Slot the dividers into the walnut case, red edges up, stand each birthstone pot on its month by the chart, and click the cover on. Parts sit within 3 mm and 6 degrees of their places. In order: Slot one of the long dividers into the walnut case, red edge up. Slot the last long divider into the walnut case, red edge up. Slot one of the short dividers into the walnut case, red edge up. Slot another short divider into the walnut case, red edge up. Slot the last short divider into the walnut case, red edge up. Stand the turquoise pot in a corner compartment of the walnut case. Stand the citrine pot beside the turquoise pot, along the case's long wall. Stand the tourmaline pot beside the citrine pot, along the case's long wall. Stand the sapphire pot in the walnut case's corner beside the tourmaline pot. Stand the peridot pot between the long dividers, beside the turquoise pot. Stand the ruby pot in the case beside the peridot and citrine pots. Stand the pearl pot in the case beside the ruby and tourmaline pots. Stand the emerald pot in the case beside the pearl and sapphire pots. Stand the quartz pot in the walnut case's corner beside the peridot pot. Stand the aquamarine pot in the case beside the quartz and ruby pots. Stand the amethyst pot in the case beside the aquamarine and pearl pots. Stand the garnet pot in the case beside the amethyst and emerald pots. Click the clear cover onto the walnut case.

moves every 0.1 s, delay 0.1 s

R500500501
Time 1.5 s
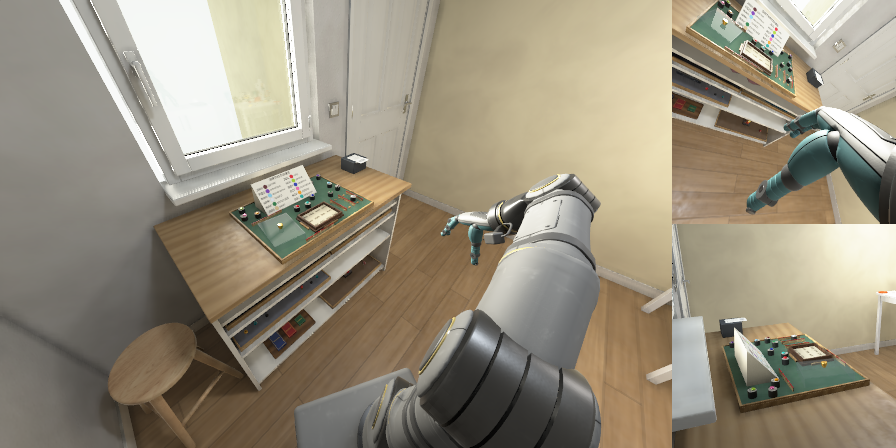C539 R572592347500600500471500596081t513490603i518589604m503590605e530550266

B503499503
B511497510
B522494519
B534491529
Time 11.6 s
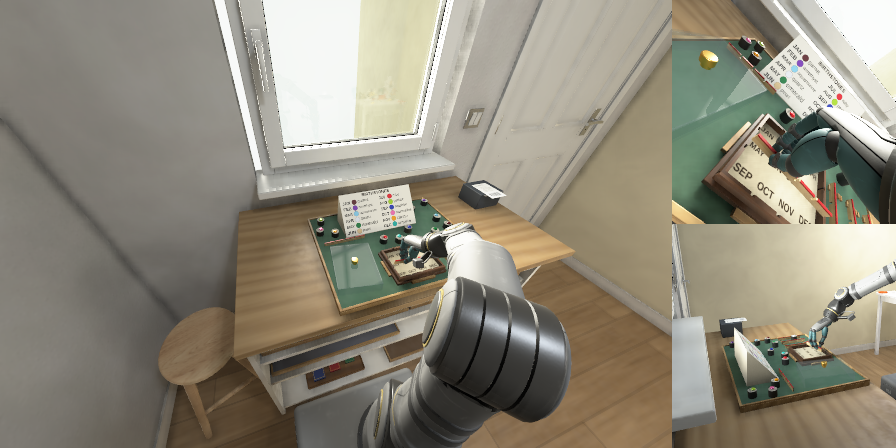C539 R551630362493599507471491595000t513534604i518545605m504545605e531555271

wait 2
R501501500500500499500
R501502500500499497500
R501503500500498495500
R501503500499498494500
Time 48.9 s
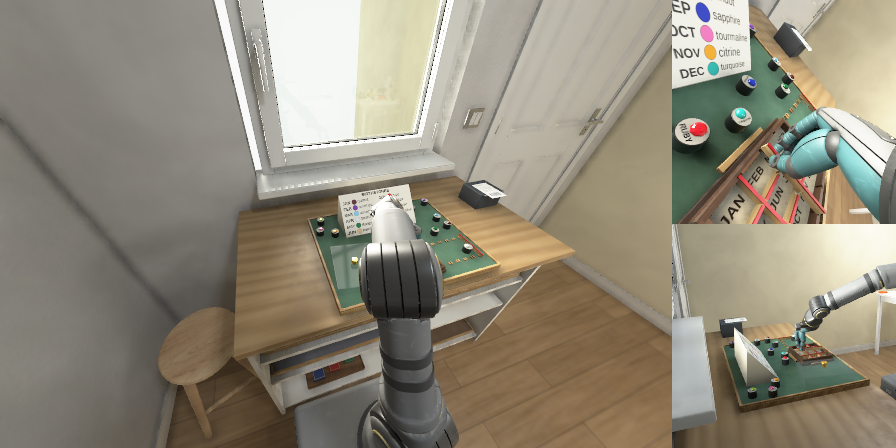C539 R557633378504600504592495538000t512533604i517545605m503544605e518560291

R500501498
R499501498
hold
hold
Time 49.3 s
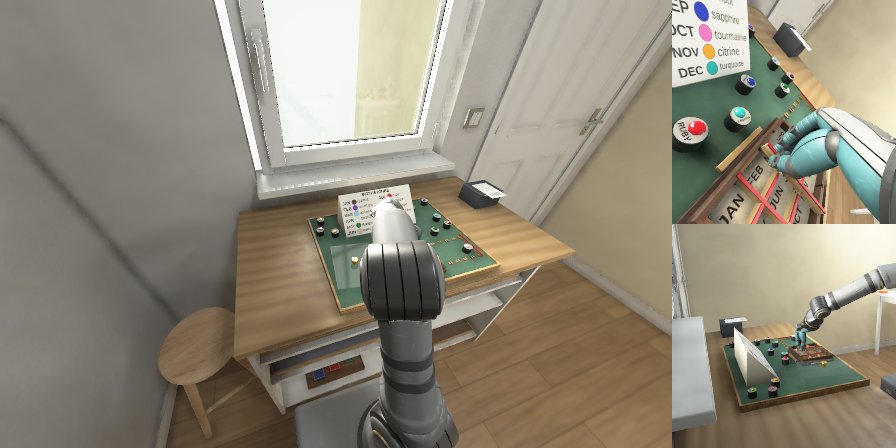C539 R557633378504600505592494538000t512533604i517545605m503544605e518560291

Rt499510496i500494498
hold
hold
R500500500499500500500
hold
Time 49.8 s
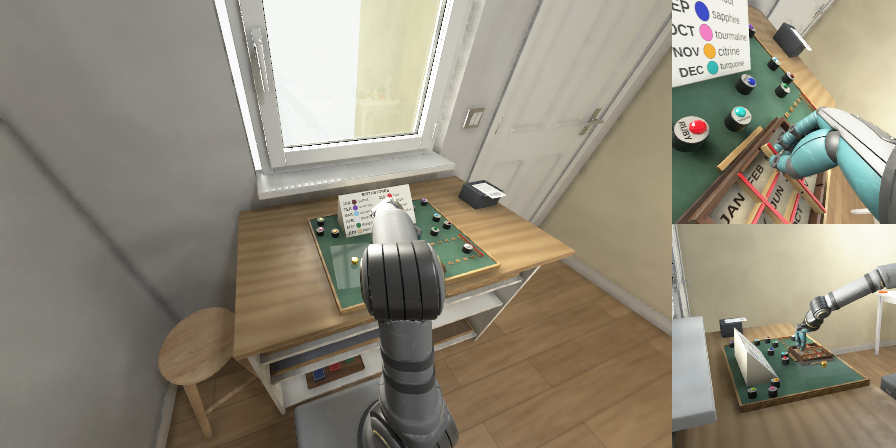C539 R557633378504600505592494538000t512533604i518545605m503544605e518560291

R500502500498500500500
R501503500496500499500
R500504501495500499500
R500504501495500498500
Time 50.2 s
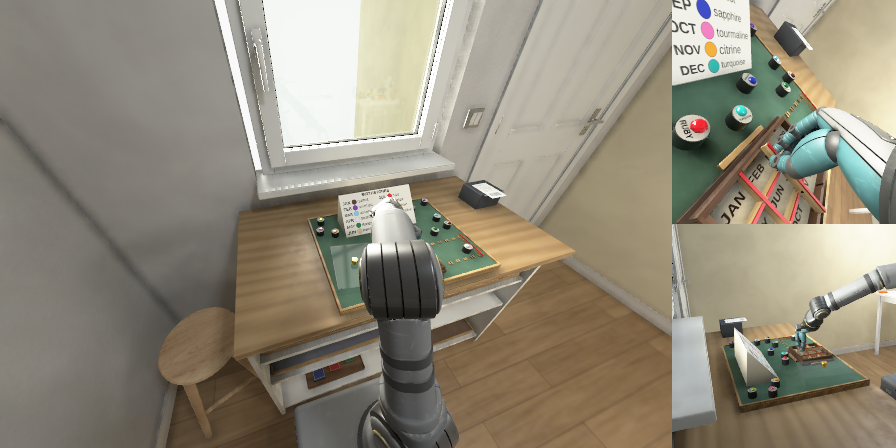C539 R557633378504600503592495539000t512533604i518545605m503544605e518560291

R500504501496500499500
R500503500497500499500
hold
hold
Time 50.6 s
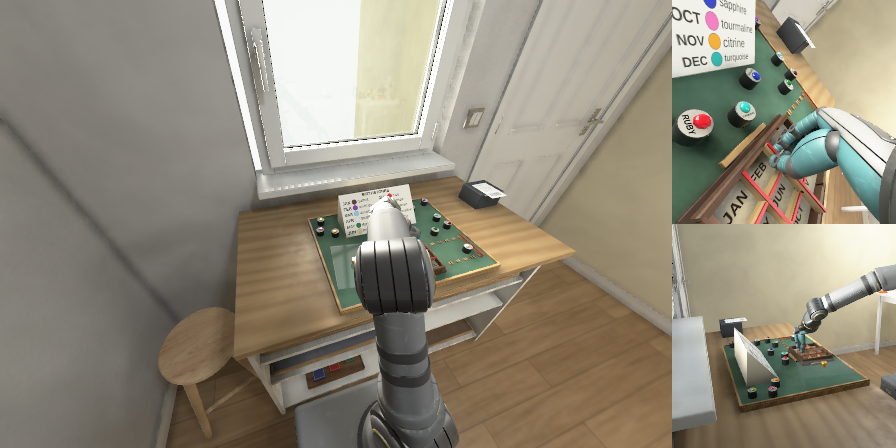C539 R557635378505600498592496539000t512533604i518545605m503544605e517561294

hold
R501501501
R501502501
R500504501
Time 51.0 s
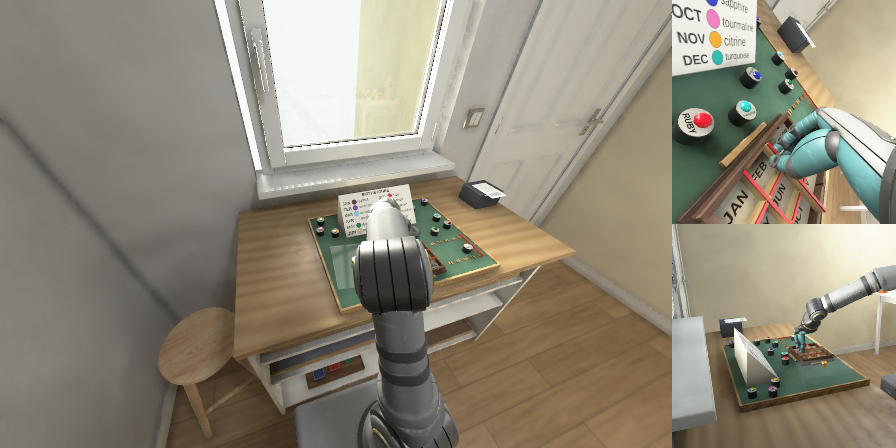C539 R557635378506600498592496539000t512533604i518545605m503544605e517562294

R500505501
R500505500
R500504500t499507497i500495498m500496498
Rt500502499i500498499m500499499
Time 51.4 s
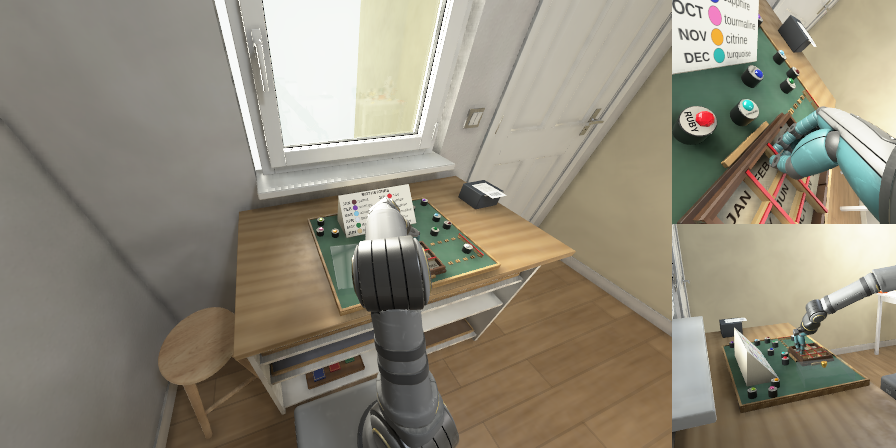C539 R557636378506600498592496539000t512533604i518545605m503544605e516562295

Rt500499500i500501500m500501500
Rt500499500i500502500m500502500
Rt500499500i500502500m500502500
Rt500498500i500503500m500503500
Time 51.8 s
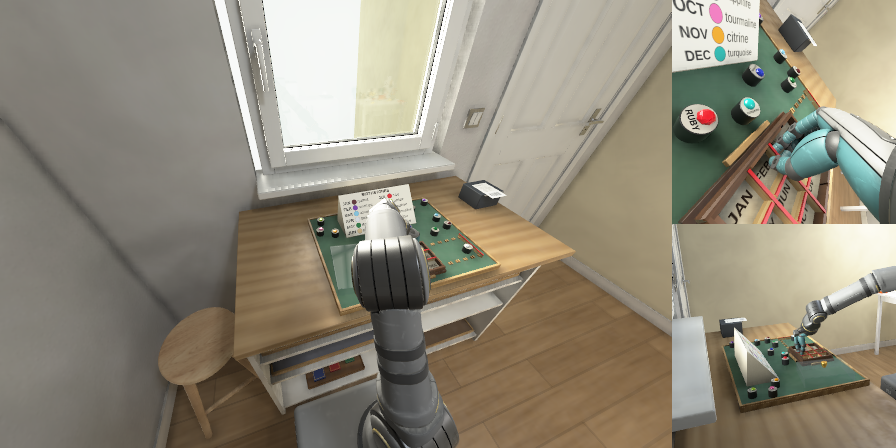C539 R557637378506600498592496539002t512531604i518547605m503545605e516562295

Rt500497500i500504500m500504500
Rm500506500
Rm500504500
Rt501499500i500501500
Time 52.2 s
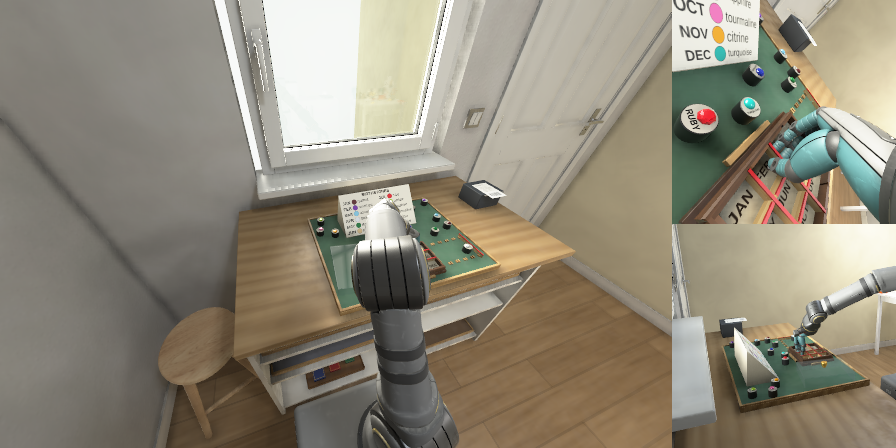C539 R557637378506600498592496539008t512529604i518550605m503549605e516562295

R501499501
R501493501t501499501
R502486501
R507478501
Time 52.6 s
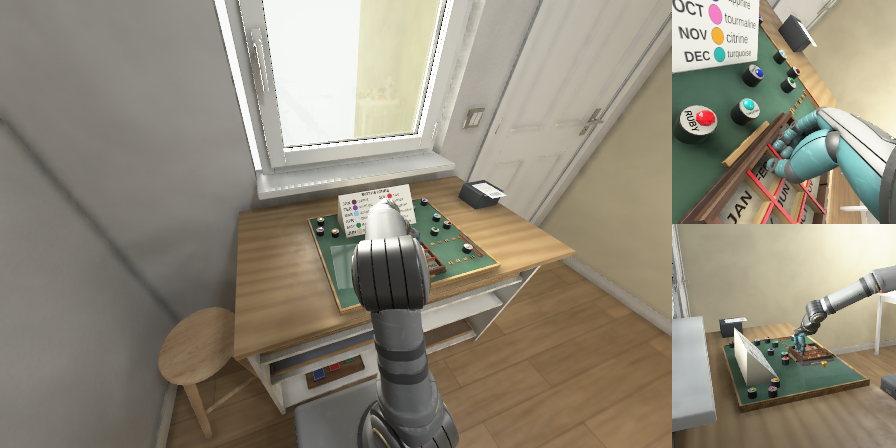C539 R557635378506600498592496539011t513528604i518551605m503552605e516562295

R516475503t500499500i500501500
R534480506500502501500
R552487510501503502500
R570495513501504502500
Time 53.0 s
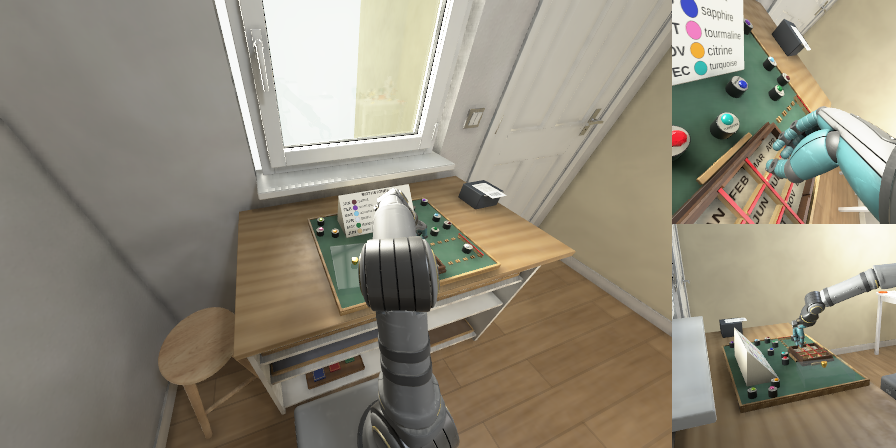C539 R565629380505600498593496538012t513527604i518552605m503552605e519562296

R583498515501504502500
R591499516501504502500
R593500516501504502500
R588500515502504502500
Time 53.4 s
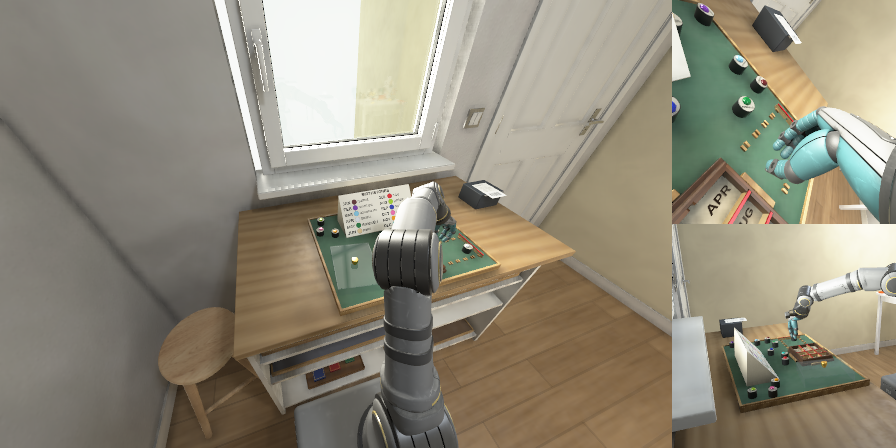C539 R587628384502600498594498534013t513527604i518552605m503552605e525566304

R579502513502504502500
R561507510
R543514507501502501500
R525518504
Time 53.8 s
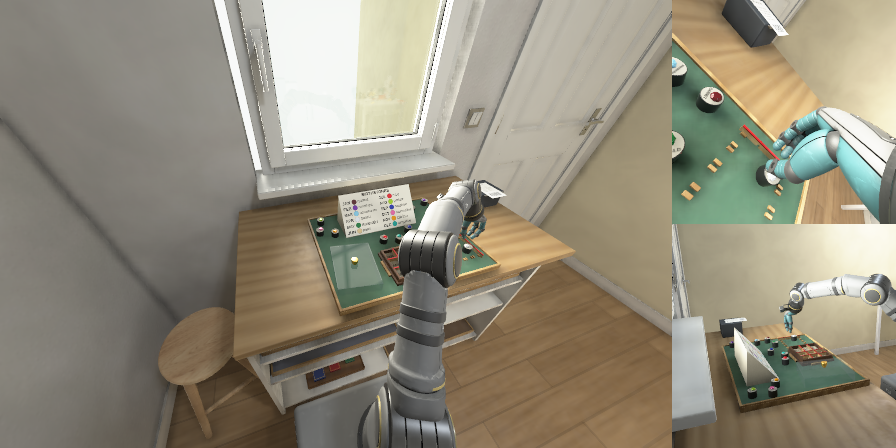C539 R610629388500600499595500530013t513527604i518552605m503552605e538575314

R512519502
R505514501
hold
hold
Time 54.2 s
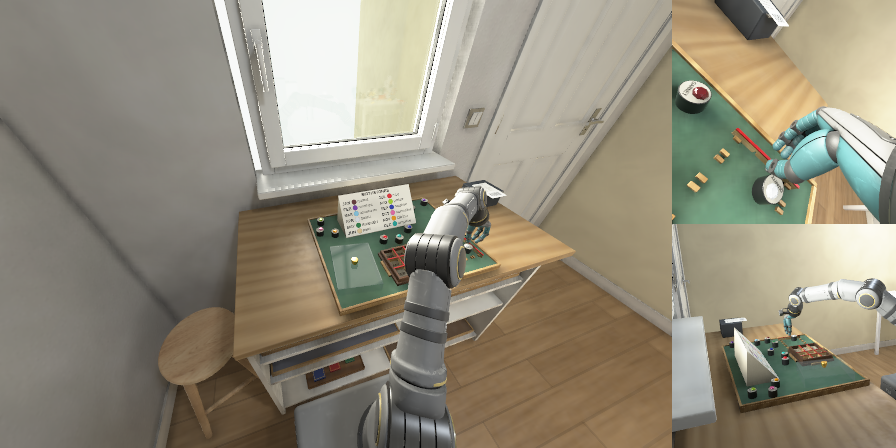C539 R615635388500600499596500530013t513527604i518552605m503552605e543580316

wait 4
R499499500
hold
hold
hold
R499500501
R499502501
R499504502
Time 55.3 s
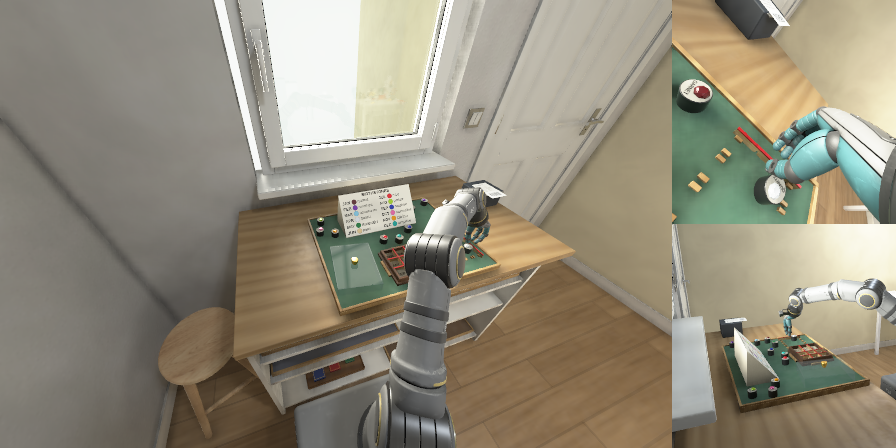C539 R615635388500600500596500530013t513527604i518552605m503552605e543580317

R500506502
R500508501
R500508501
R500508500
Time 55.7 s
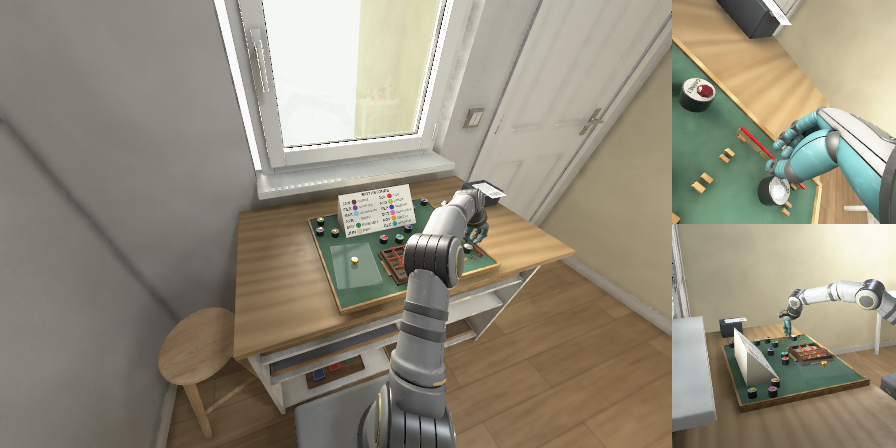C539 R615637389500600500596500530013t513527604i518552605m503552605e543580317

R500506500t500503500i500499500m501497500
Rt500505500i500496500m501495500
Rt500505500m500495500
Rt500505500i500496500m500495500
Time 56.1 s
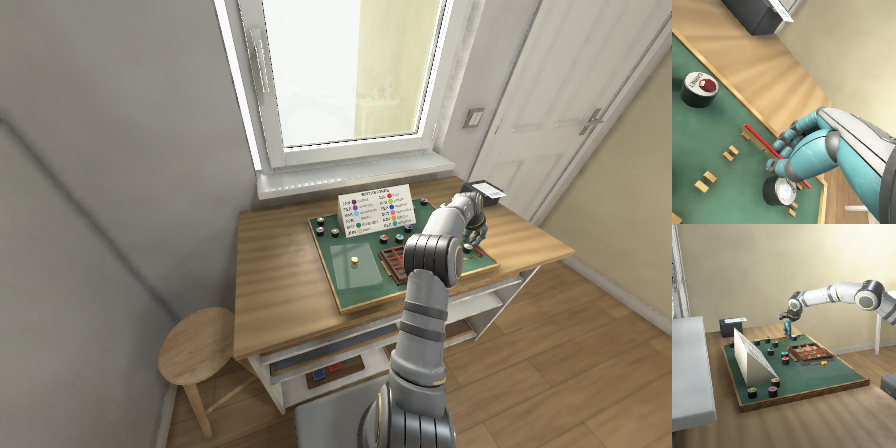C539 R615639389500600500596500530007t513530605i518550605m504548605e542581317

Rt500505500i500496500m500495500
Rt500505500i500496500m500495500
Rt500500499i500496500m500500499
Rt500503499i500498500m500497499
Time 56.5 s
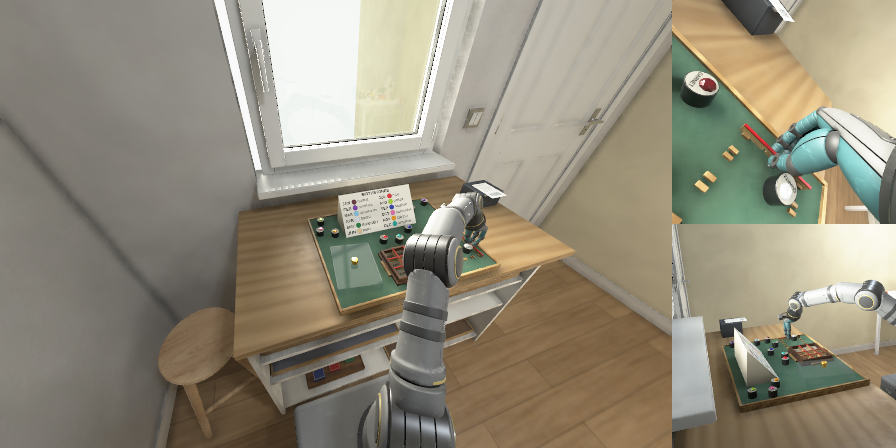C539 R615639389500600500596500530000t513533605i518546605m503545607e543581317

Rt500508498i499497499m500496498
Rt501513496i499495498m500494498
R499499500t501515495i499493497m500494497
R500493500t501513495
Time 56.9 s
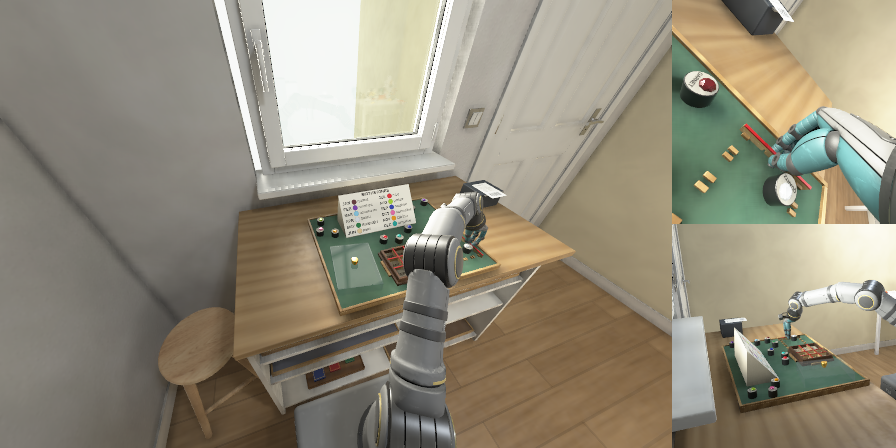C539 R615639389500600500596500530000t513534605i517545606m503545606e542581317

R499485500m501493497
R493474498501500500500i500493497
R484469495501500499500
R468473489502500499500
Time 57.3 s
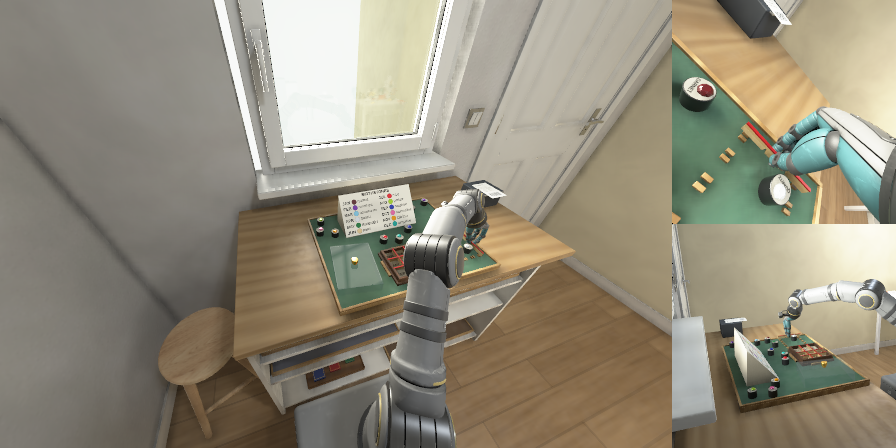C539 R614634389500600500596500530000t513534605i518545605m503544606e541578316

R452482483502501498500
R435491477503500498500
R423496473504500497500
R418499471504500497500e462465447
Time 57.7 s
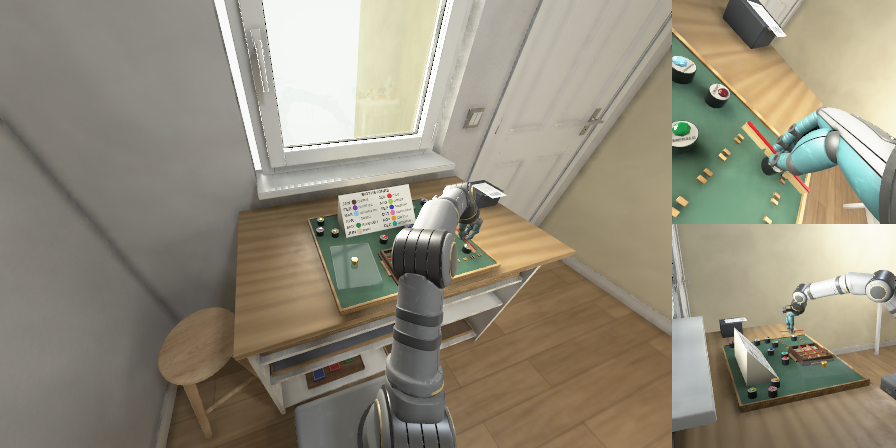C539 R602628385502600503596497529000t513534605i518545605m503544606e533570310

R419501471504500497500
R429502474503500498500
R442503479502500498500
R461505486
